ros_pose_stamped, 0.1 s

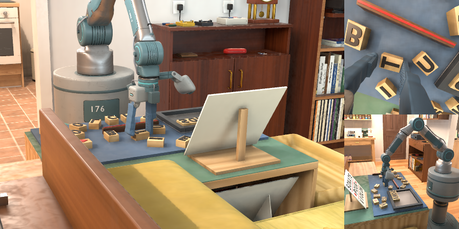R 602 63 34, 0 0 -100, -26 96 0, 56. Base. Camera 2029 -358 515, -91 32 -28, 33 94 2
pose: {position: {x: 0.6017, y: 0.0627, z: 0.0342}, orientation: {x: 0.134, y: -0.991, z: 0.002, w: 0.001}}
gripper: {position: 0.0559}
base: {forward: 0.0000, left: 0.0000, turn_left: 0.000}

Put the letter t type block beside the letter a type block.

pose: {position: {x: 0.6014, y: 0.0629, z: 0.0320}, orientation: {x: 0.133, y: -0.991, z: 0.001, w: 0.001}}
base: {forward: 0.0000, left: 0.0001, turn_left: 0.000}
